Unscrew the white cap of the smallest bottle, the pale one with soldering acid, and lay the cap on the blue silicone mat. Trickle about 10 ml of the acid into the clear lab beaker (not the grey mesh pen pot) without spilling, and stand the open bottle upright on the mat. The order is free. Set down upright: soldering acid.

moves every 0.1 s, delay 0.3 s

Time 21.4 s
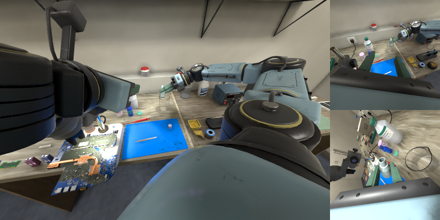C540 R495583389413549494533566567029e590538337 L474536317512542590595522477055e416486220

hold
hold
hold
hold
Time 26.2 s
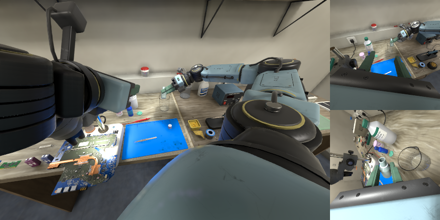C540 R496586391415552495537567565029e589539337 L474537317512542590595522477055e416486220

R468502475515485506500
R462504471518482507500
R460505468519480508500
R460506466519480508500
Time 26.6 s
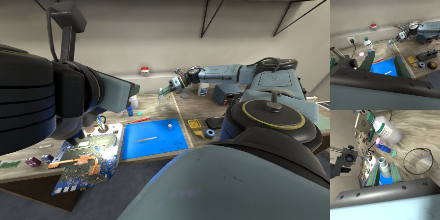C540 R490587386414550492528561574029e587539339 L474537317512542590595522477055e416486220

R463509466519480508500
R470516465519480508500
R477524465519480508500
R485530467518481507500
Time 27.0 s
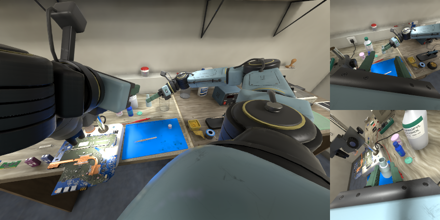C540 R473589373413544480498539592029e580541344 L474537317512542590595522477055e416486220

R490533471516484506500
R495533481510490504500
R498531492505496502500
R500524499
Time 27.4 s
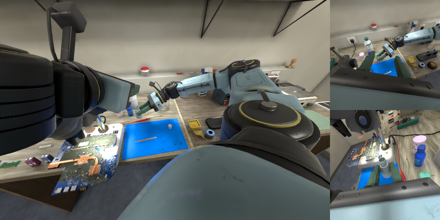C540 R463598358416542466467511594029e571543349 L474537317512542590595522477055e416486220

R500517500
R500512500
R500509500
R500505500
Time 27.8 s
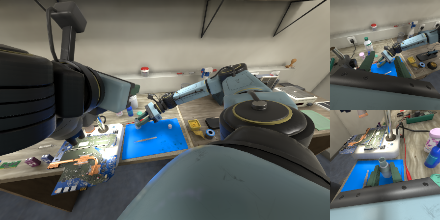C540 R461611353417542462459500591029e565548351 L474537317512542590595522477055e416486220

hold
hold
hold
hold
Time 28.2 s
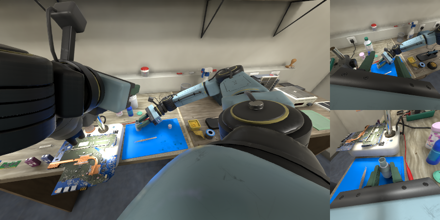C540 R461615353417542463459500591029e564549352 L474537317512542590595523477055e416486220

hold
hold
hold
hold
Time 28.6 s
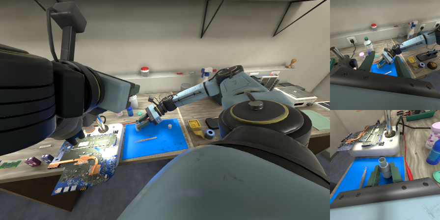C540 R461615353417542463459500591029e564549352 L474537317512542590595522477055e416486220

R500502500500500499517
R500501500
hold
R501499501500500500508
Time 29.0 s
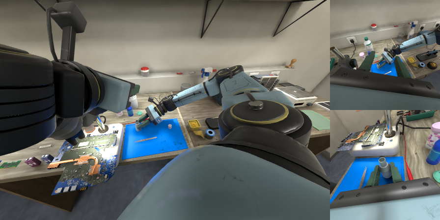C540 R461615353417542463459500591029e564549352 L474537317512542590595522477055e416486220

R509496504
R517492508500500500504
R522485510
R525479511
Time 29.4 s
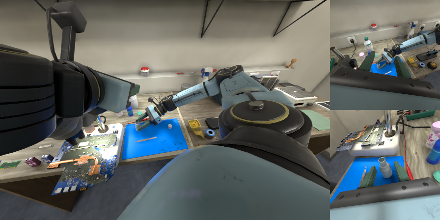C540 R461615353418542462459500591051e564549352 L474537317512542590595522477055e416486220

R525471511
R522467511
R517472508
R511481505
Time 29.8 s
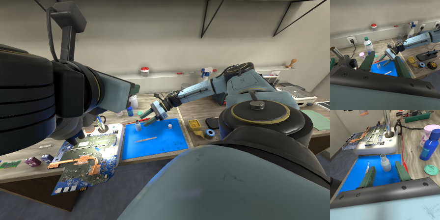C540 R470609357418542463459500591055e571545349 L474537317512542590595522477055e416486220

R505490502
hold
R500500500
hold
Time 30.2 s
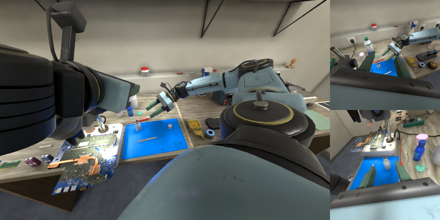C540 R478597361418542463459500591055e579541345 L474537317512542590595522477055e416486220

hold
hold
hold
hold
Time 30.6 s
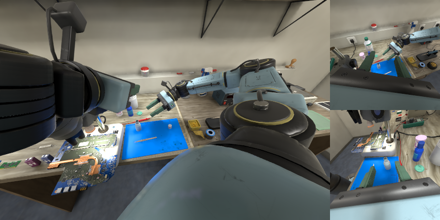C540 R478596361418542462459500591055e580541344 L474537317512542590595522477055e416486220

hold
hold
hold
hold
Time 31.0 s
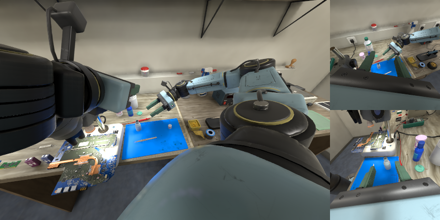C540 R478596361418542462459500591055e580541344 L474537317512542590595522477055e416486220

hold
hold
hold
hold
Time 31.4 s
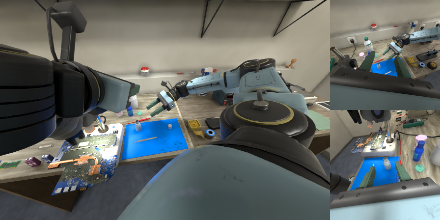C540 R478597361418542462459500591055e580541344 L474537317512542590595522477055e416486220

hold
hold
hold
hold
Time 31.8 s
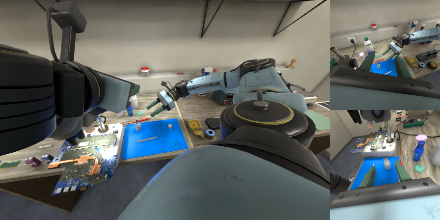C540 R478597361418542462459500591055e580541344 L474537317512542590595522477055e416486220

done
